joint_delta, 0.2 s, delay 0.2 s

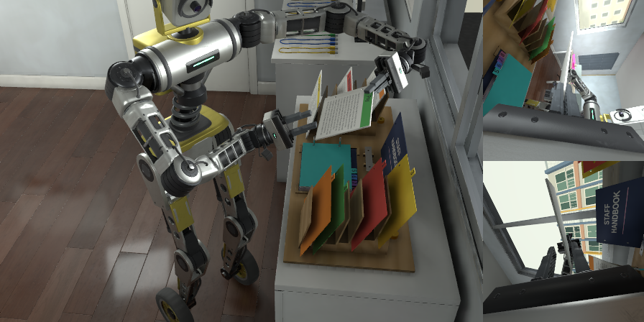R joints 57 8 -109 105 -67 -74 18, 378 153 1072, 70 59 40, 34 23 -91, 30. L joints 86 67 -90 69 -14 87 -23, 472 291 1140, -1 -97 -24, -34 -22 91, 3. Torso joints 468. Base. Camera 1175 -778 1894, -60 51 -62, 67 74 -5

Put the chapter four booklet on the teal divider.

R512483520473520522506500 L500501501500500501499497 B500500500
